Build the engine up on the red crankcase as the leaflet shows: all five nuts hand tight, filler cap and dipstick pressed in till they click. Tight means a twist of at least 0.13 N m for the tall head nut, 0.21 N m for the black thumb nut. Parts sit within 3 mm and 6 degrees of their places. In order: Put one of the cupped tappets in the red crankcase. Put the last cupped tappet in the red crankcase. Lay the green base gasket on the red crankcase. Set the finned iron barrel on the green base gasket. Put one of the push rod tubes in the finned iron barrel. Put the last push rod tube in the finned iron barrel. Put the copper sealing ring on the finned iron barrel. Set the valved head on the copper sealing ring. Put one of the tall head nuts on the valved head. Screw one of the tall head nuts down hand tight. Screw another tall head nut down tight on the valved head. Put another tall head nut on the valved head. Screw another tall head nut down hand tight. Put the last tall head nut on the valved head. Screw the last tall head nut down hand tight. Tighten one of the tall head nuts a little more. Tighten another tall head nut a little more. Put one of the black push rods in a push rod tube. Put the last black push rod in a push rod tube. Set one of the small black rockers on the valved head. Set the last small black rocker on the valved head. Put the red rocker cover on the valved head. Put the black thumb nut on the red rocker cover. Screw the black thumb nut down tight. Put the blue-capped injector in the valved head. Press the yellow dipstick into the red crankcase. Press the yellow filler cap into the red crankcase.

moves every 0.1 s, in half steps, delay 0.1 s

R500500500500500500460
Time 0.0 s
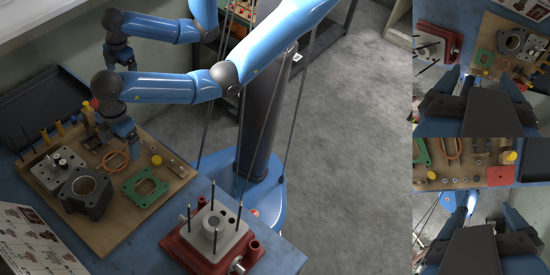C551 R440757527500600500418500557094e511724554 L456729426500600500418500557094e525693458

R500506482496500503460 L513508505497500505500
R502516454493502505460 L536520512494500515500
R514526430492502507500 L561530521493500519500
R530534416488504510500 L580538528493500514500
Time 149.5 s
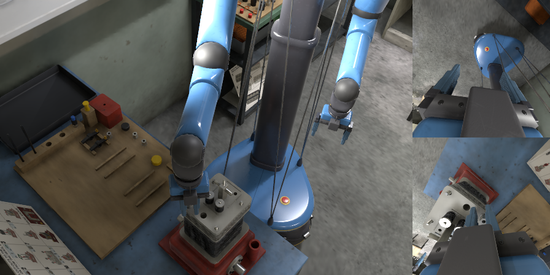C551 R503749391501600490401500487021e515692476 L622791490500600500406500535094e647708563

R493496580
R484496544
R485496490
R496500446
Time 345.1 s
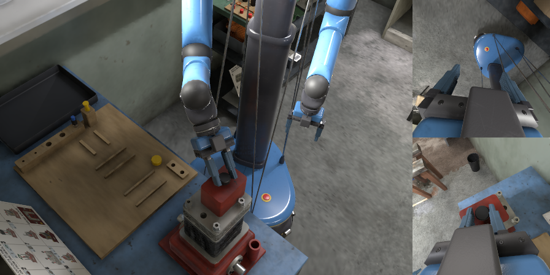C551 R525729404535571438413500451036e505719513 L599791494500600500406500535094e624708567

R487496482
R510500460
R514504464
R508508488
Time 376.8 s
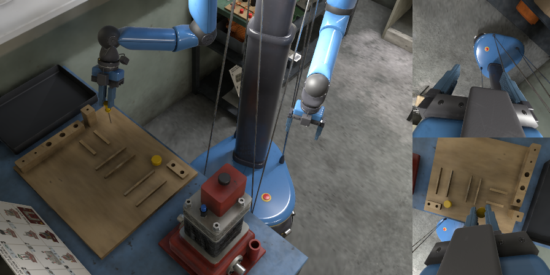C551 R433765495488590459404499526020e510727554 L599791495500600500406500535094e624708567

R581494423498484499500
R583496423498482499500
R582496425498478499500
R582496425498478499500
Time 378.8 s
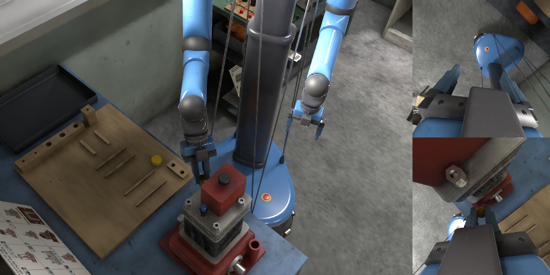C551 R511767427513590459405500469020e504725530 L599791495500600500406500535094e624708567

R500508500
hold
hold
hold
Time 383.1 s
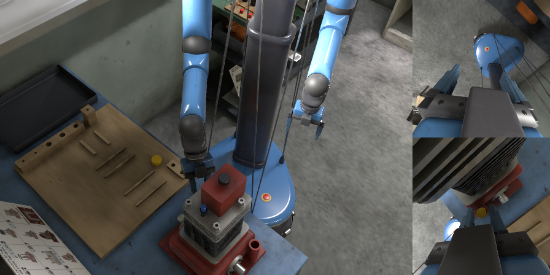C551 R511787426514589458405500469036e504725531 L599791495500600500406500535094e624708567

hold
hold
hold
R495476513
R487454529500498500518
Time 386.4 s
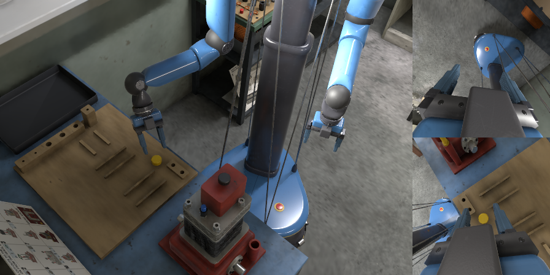C551 R476787464523585453409501459054e529727536 L619791477500600500406500535094e644708549

B522554501
B520550500
B517542500
B513533501
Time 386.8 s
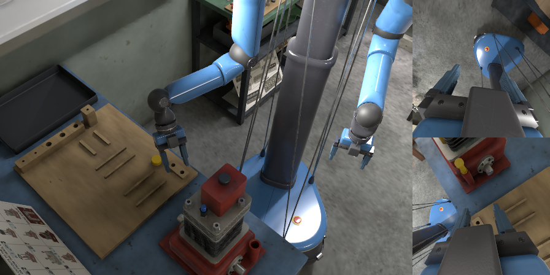C551 R494787448523585453409501458054e546727521 L637791461500600500406500534094e661708534

B508521501
B503509500
hold
hold
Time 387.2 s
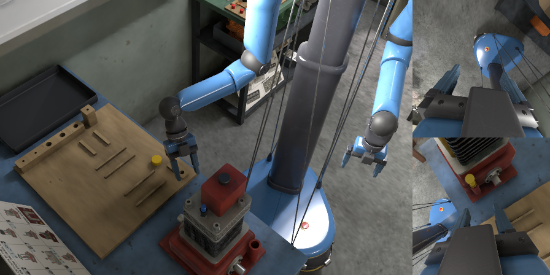C551 R499787444523585453409501458054e551727517 L641791457499600500406499534094e666708530

hold
hold
hold
hold
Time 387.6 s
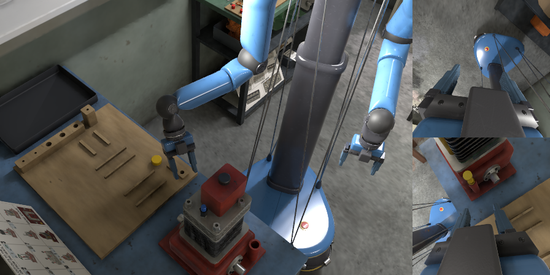C551 R498787445523585452409501458054e551727517 L640791458500600500406500534094e666708530

hold
hold
hold
R480508521496498498500
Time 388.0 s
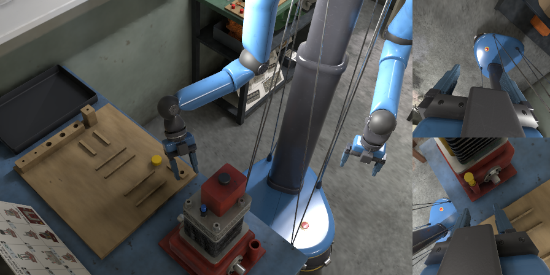C551 R498787445523585452409501458054e551727517 L641791458500600500406500534094e666708530

R462514543495494497500
R449520559493492496500
R439524570492490498500
R435526577492490498500
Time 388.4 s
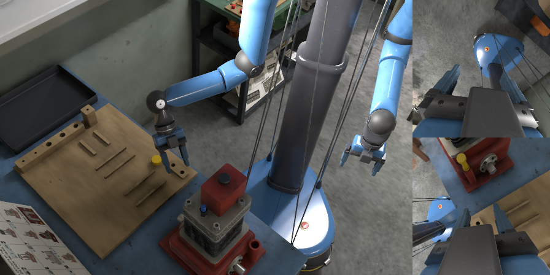C551 R489790455527582450411501454054e547727514 L641791458500600500406500534094e666708530

R433526578493490496500
R434528576491490495500
R439530570493490496500
R459534549496492498500
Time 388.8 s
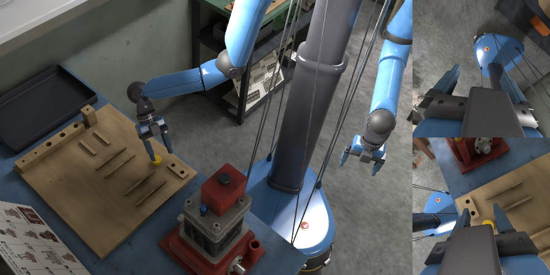C551 R473797473534577446415500447054e528725512 L641791458500600500406500534094e666708530

R478536525
R493530510
R499518502
R500510500
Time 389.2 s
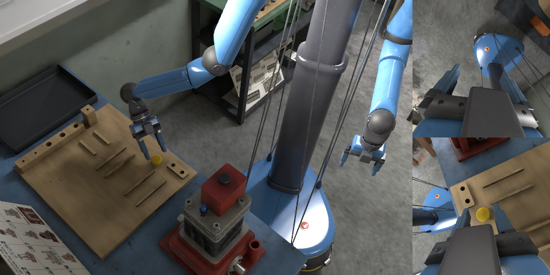C551 R470804476535576446416500445054e521723512 L641791458500600500406500534094e666708530

R500506500
hold
hold
hold
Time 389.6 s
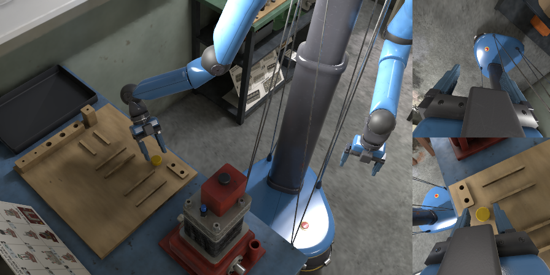C551 R470804476535577446416500445054e520723512 L641791458500600500406500534094e666708530

hold
hold
R501514498
R502528496
R502532496
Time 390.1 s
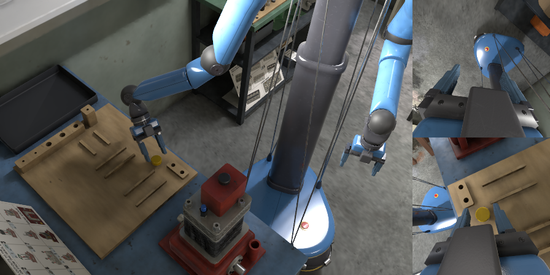C551 R470807476535577446416500445054e520723512 L641791458500600500406500534094e666708530

R501530498
R500520500499500502500
hold
hold
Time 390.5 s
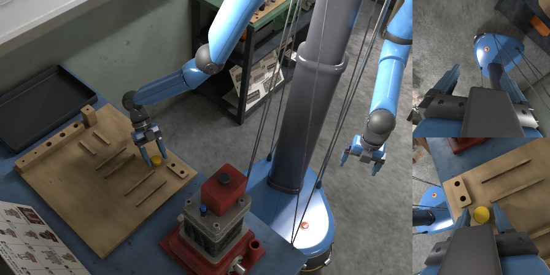C551 R470812475535577446416500445054e516722512 L641791458500600500406500534094e666708530

R502500501500500500460
R502500501500500500460
R500498500500500500460
R500500500500500500460
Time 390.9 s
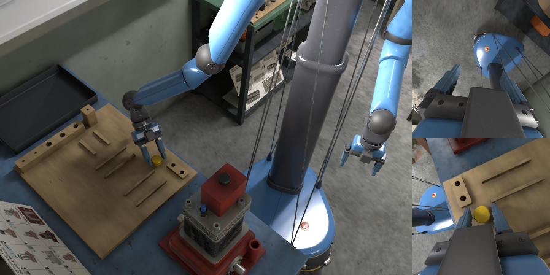C551 R470812475535577446416499445037e516722512 L641791458500600500406500534094e666708530

R500500500500500500490
R500500500500500500490
R500500500500500500490
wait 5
R502476496
R506454492502502501500
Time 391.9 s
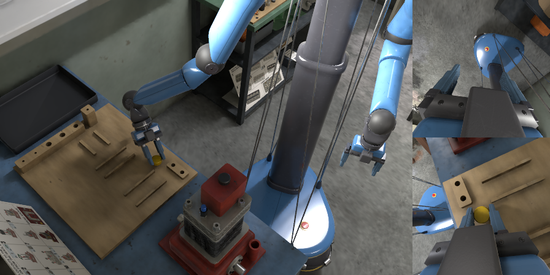C551 R470810475535577446416499445036e518722512 L641791458500600500406500534094e666708530

R518452482510508503500
R529458470518514505500
R540462458523518508500
R547466452525522508500
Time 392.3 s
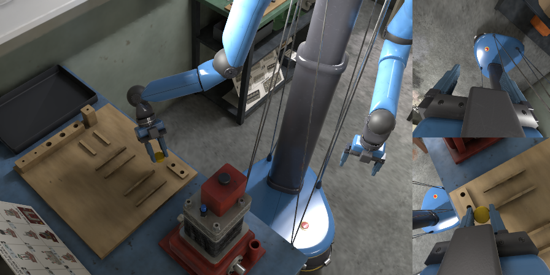C551 R476800469527584453412502453036e535726512 L641791458500600500406500534094e666708530

R548468451527522509500
R548466451527522509500
R546468454524522510500
R547470457524522510500
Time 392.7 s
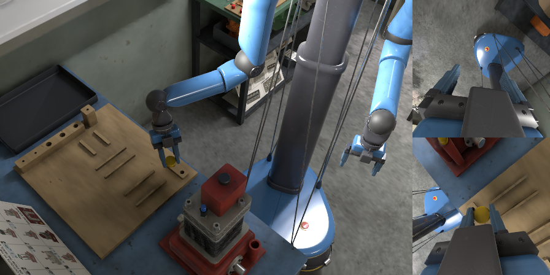C551 R487793459512594468405502470036e549727515 L641791458500600500406500534094e666708530

R547472461527522509500
R549474462525524508500
R552476461511526506500
R555476459496528503500
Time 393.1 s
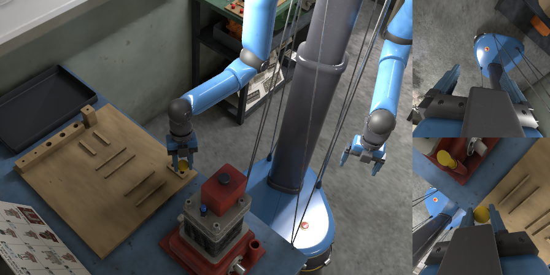C551 R496788452501598482401499485036e551727519 L641791458500600500406500534094e666708530

R557480460486530502500
R558482462481530502500
R559484465479530501500
R558486467479532501500
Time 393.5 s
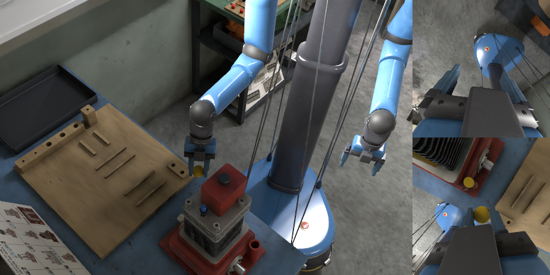C551 R509784443495596473400497508036e554726526 L641791458500600500406500534094e666708530

R556488466479532501500
R552490464481530502500
R549492462483532502500
R546494463485532503500
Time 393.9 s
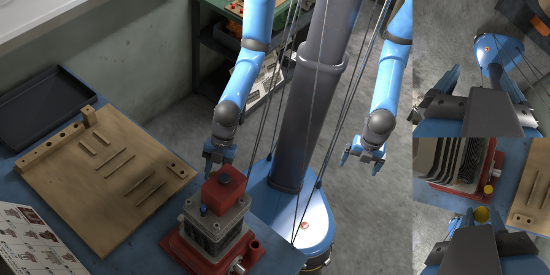C551 R521781436485591462405498532036e553724534 L641791458500600500406500534094e666708530

R541494465487534507500
R536494465490534506500
R533496463492534507500
R533498463492536507500
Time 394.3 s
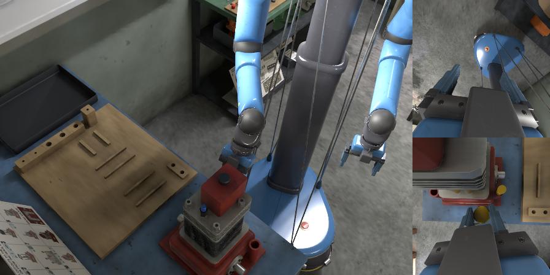C551 R530780428471587460416497555036e546725533 L641791458500600500406500534094e666708530

R534496461492536507500
R532496460492534507500
R532498460492534507500
R531498462492534507500
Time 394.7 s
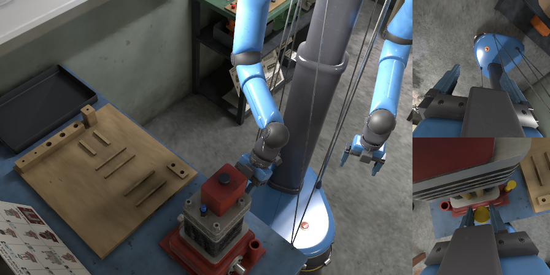C551 R538779419453581465437497577036e545727517 L641791458500600500406500534094e666708530

R531498462492536507500
R528500458493534505500
R527506444495526504500
R525514430496516503500
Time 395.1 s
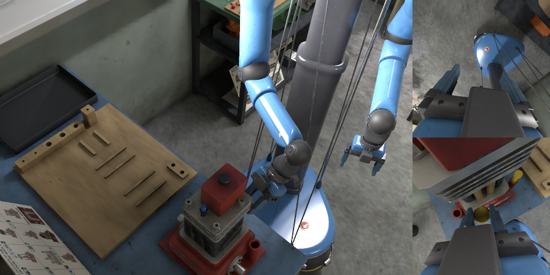C551 R545780409442577473457499590036e552726499 L641791458500600500406500534094e666708530

R521520416497508501500
R516526413
R508532437
R503534463
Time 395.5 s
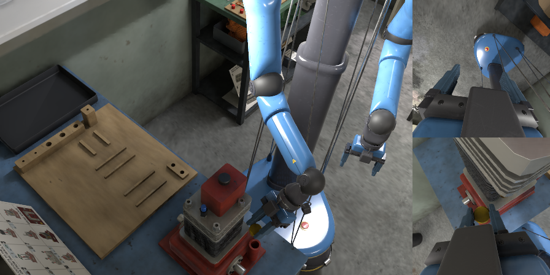C551 R549785393440576475461500592036e557721483 L641791458500600500406500534094e666708530

R501526485
R501516498
R501510503
R500506500
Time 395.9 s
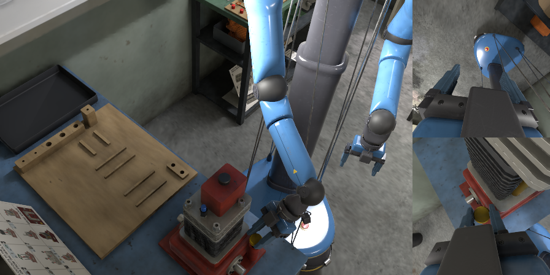C551 R549790390441576474460500592036e559718476 L641791458500600500406500534094e666708530

hold
R500500500
hold
hold
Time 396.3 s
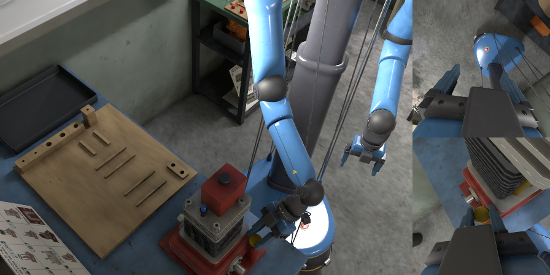C551 R549790390441577474460500592036e559718476 L641791458500600500406500534094e666708530

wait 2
R500506500502502501500
R498510499
R499508497
R500508500
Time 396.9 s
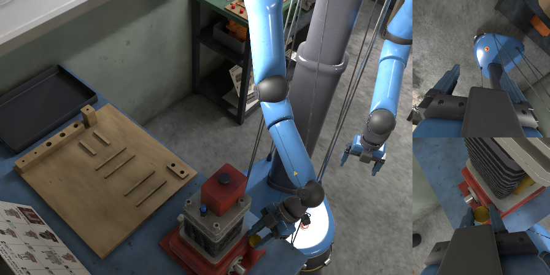C551 R549792390440576476461499592036e560717474 L641791458500600500406500534094e666708530

R499510502
R500512500
R500510500
R499508502
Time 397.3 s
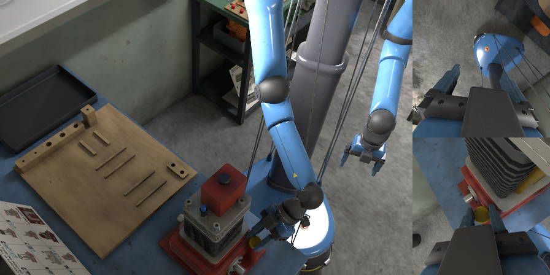C551 R549794390440576475461499592036e560716473 L641791458500600500406500534094e666708530

hold
hold
hold
R499506502
R499512502
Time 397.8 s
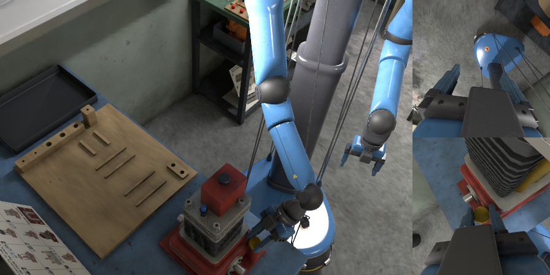C551 R549795390440576475461500592036e560716473 L641791458500600500406500534094e666708530

R499516502
R499520502
R499522502
R496524503
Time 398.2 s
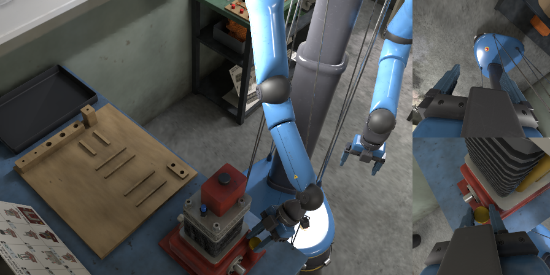C551 R549795390440576475461500592036e561715472 L641791458500600500406500534094e666708530

hold
hold
R496516503
R498508504
R498502504
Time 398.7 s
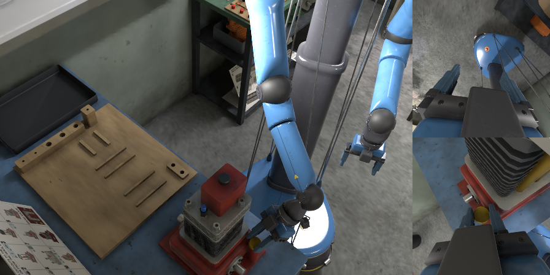C551 R549795390440576475461500592036e561715472 L641791458500600500406500534094e666708530

R499496502
hold
hold
R499496502502498501510
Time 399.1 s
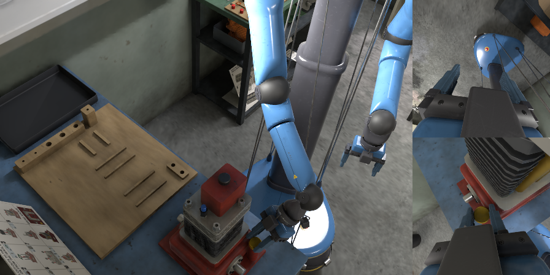C551 R549795390440576475461500592036e560716473 L641791458500600500406500534094e666708530

R499496502502500501507
hold
hold
hold
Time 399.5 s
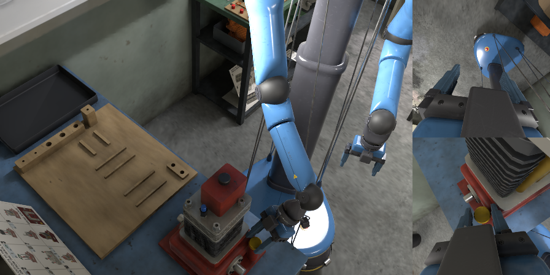C551 R549795389441576475461499592045e560716473 L641791458500600500406500534094e666708530

hold
hold
hold
hold
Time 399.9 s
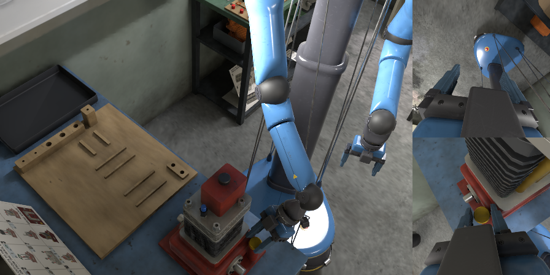C551 R549795390441577475461499592042e560716473 L641791458500600500406500534094e666708530

hold
R514480507
R531460514499502502540
R545448514500502500540
R552442509500500500540
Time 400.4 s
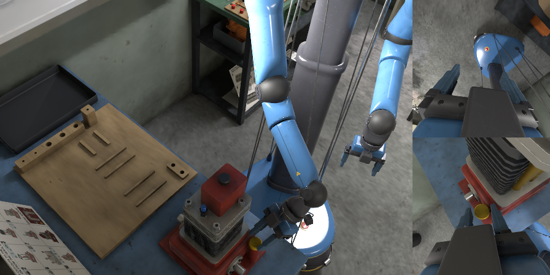C551 R553789392440576476462499592043e561718477 L641791458500600500406500534094e666708530

R557434503500500500540
R558434501502500501540
R547444500502500501539
R533460501
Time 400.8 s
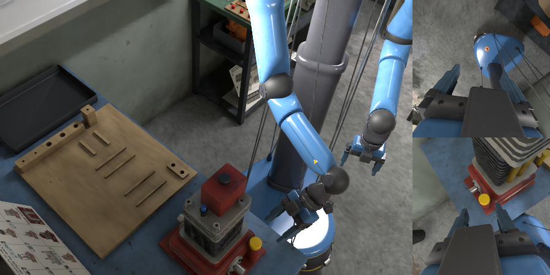C551 R564777393440576475461499592069e564718478 L641791458500600500406500534094e666708530

R517480502
R504494500
hold
hold
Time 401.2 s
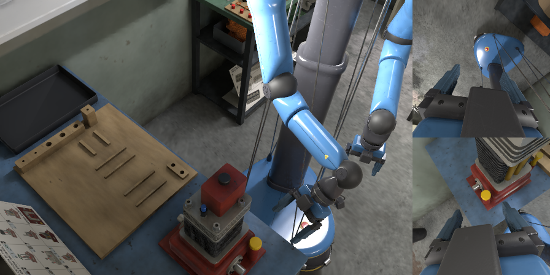C551 R569771393440576476461499592093e566717477 L641791458500600500406500534094e666708530

hold
hold
hold
hold
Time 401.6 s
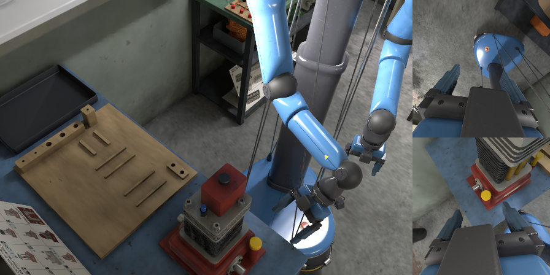C551 R569771393440576476461499592093e566717477 L641791458500600500406500534094e666708530

hold
hold
hold
hold
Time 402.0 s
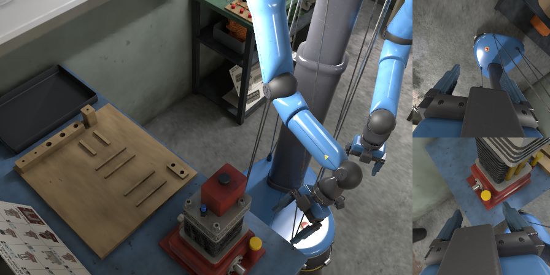C551 R569771393440576476461499592093e566717477 L641791458500600500406500534094e666708530

done
